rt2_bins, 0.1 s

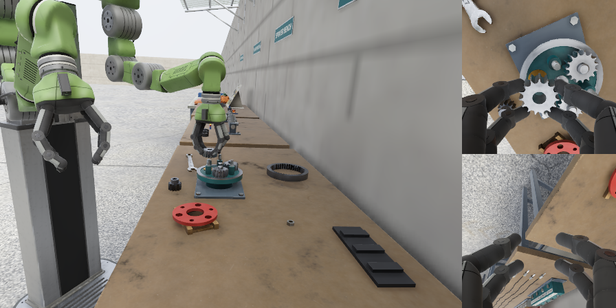R 541 -350 195, 40 -13 -91, 48 87 8, 40, tips 19 -28 147, 18 28 147, -18 28 147, -18 -28 146. L 539 101 117, 0 0 -100, 99 11 0, 32, tips 19 24 146, 18 -24 146, -18 -19 146, -18 19 146. Base. Camera 989 -664 346, -42 87 -26, 89 45 5

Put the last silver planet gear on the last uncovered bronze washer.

0 128 128 128 128 128 128 174 128 128 128 128 128 128 128 128 128 128 128 128 128 128 126 128 128 127 221 128 128 128 128 128 128 128 128 128 128 128 128 128 128 128
